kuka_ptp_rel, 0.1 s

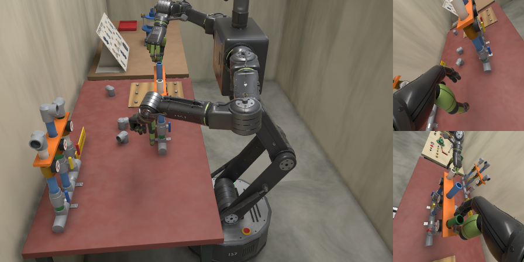R joints 90 59 -68 132 98 -68 11, 345 -107 1103, 0 4 -100, 43 90 3, 18, tips 15 32 123, 23 65 125, 5 65 125, -10 43 56, -22 42 51. L joints 83 82 -89 112 112 -56 -42, 398 302 972, -1 -1 -100, -44 90 0, 64, tips 15 -7 124, 24 -86 125, 7 -86 125, -10 -40 66, -21 -39 60. Torso joints 443. Base. Camera 331 1327 1702, -9 -82 -57, -100 10 2

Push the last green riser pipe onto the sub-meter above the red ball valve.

R: PTP_REL {A1 -0.27, A2 0.25, A3 -0.07, A4 0.27, A5 -0.22, A6 0.20, A7 -0.04}
R: GRIP(2.9)
L: GRIP(63.9)
